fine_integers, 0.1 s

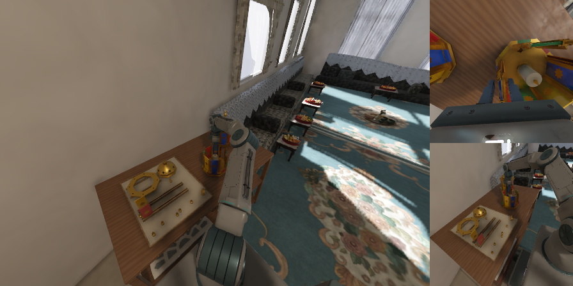R 566 -429 134, 0 0 -100, -71 71 -1, 30. Base. Camera -13 121 795, 58 -54 -61, -68 -74 1
56554,-42876,13444,-12038,28993,-81,2981,0,0,0

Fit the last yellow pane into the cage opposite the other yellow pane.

56553,-42877,13464,-12039,28989,-82,2981,1,-1,1
